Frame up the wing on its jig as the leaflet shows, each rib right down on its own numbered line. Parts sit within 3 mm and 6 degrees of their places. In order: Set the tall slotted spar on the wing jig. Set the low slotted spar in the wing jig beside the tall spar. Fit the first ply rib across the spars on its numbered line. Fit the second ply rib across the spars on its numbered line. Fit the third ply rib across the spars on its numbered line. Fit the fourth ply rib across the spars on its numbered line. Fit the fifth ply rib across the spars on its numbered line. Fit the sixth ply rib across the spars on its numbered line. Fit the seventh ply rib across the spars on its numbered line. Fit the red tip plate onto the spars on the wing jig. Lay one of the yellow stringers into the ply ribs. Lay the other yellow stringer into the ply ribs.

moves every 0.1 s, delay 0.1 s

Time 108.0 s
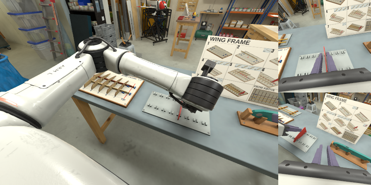C543 R602565296501567574600500500020e628544180 L551584336528569567592500461018e467533327 E528543

L500524502
L500524500
L500523500
L500519500
L500512500
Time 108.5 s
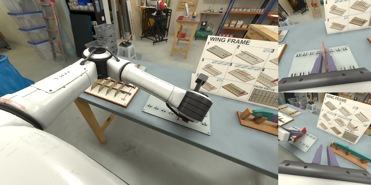C543 R602565296501567574600500500020e628544180 L551596337528569567592500461018e467540327 E528543

hold
hold
L500500500499500500482
hold
L500500500500500500500
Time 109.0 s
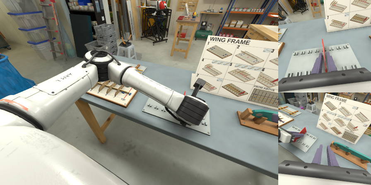C543 R602565296501567574600500500020e628544180 L551599337528570566592500461018e467542327 E528543

hold
hold
hold
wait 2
L499487500
L496475502
